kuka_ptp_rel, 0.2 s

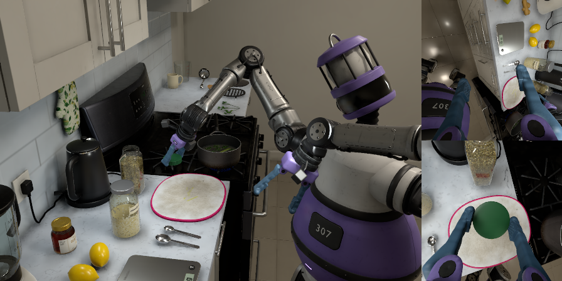R joints 10 131 -21 124 89 -66 -78, 350 -555 171, 15 -48 -86, -95 -31 0, 66. L joints 141 22 -104 118 -68 57 145, 370 -15 280, 38 -32 -87, 67 -55 50, 90. Torso joints 253. Camera 1011 585 828, -54 -74 -41, -81 59 0

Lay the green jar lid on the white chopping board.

R: PTP_REL {A1 -5.63, A2 -1.48, A3 0.94, A4 4.47, A5 -4.85, A6 -0.71, A7 13.84}
R: GRIP(56.0)
L: PTP_REL {A1 0.02, A2 -0.10, A3 0.03, A4 -0.07, A5 0.03, A6 0.03, A7 0.02}
